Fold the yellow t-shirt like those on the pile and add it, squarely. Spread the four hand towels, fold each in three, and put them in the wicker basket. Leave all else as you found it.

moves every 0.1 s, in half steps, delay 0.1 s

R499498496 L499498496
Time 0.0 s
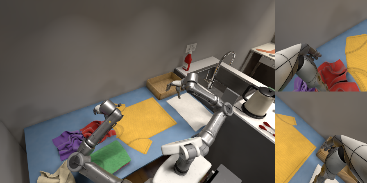C541 R586720497500600500435500576104t509490633i525612635m507613635r489613631e673718455 L454729437500600500565500424104t509510633i525388635m506387635r489387631e434732357

R499496496 L500496498
R501488496e500488500 L500490498e500492502
R502480498e500480500 L502480498e500484502
R500470498e500472500 L501472496e500474500
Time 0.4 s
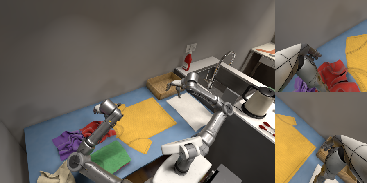C541 R586718497500600500435500576104t509490633i525612635m507613635r489613631e673717455 L454728437500600500565500424104t509510633i525388635m506387635r489387631e434731357

R499464496e500462500 L499464496e500468500
R499454496e500454500 L499456496e500458502
R501448496e500448500 L500448498e502454502
R501444496e500444498 L500444498e503450504
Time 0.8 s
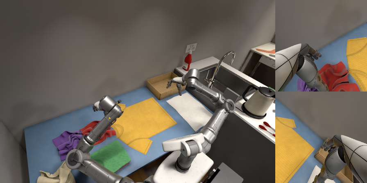C541 R586710497500600500435500576104t509490633i525612635m507613635r489613631e673710455 L454720437500600500565500424104t509510633i525388635m506387635r489387631e434724357

R500448498e500446498 L500448498e500452502
R500456498e500456500 L499458496e500460500
R500456498e500456500 L499458496e500460502
R501456496e500456500 L501456496e500460502
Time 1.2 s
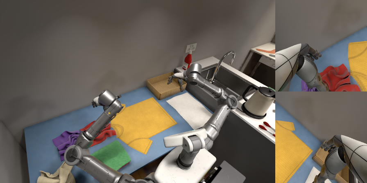C541 R586700497500600500435500576104t509490633i525612635m507613635r489613631e673699454 L454710437500600500565500424104t509510633i525388635m506387635r489387631e434714357

R501456496e500456500 L501456496e500458502
R499454496e500454500 L499454496e500458502
R499456496e500454500 L500456498e500458502
R499456496e500454500 L500456498e500458502
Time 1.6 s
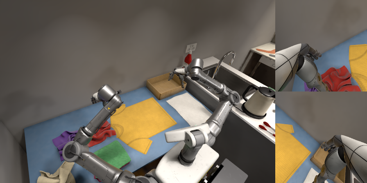C541 R586689497500600500435500576104t509490633i525612635m507613635r489613631e673688454 L454699437500600500565500424104t509510633i525388635m506387635r489387631e434703358

R502456498e500456500 L499458496e500458500
R501454496e500454500 L499454496e500458500
R501452496e500452500 L499452496e500456502
R499450496e500450500 L500452498e500454502
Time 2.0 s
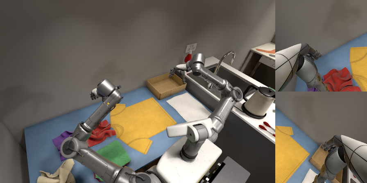C541 R586681497500600500435500576104t509490633i525612635m507613635r489613631e673681454 L454691437500600500565500424104t509510633i525388635m506387635r489387631e434696357

R499452496e500450500 L499454496e500456502
R499454496e500452500 L499454496e500456500
R501452496e500450500 L501450496e500454502
R501452496e500452500 L501452496e500454502
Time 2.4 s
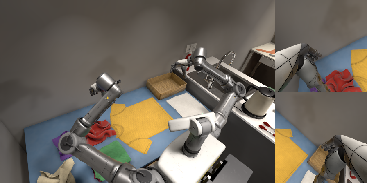C541 R586672497500600500435500576104t509490633i525612635m507613635r489613631e673671454 L454681437500600500565500424104t509510633i525388635m506387635r489387631e434686357

R501452496e500450500 L500452498e500454502
R499450496e500448500 L500452498e500454502
R499450496e500448500 L499450496e500454502
R499450496e500450500 L499452496e500454500
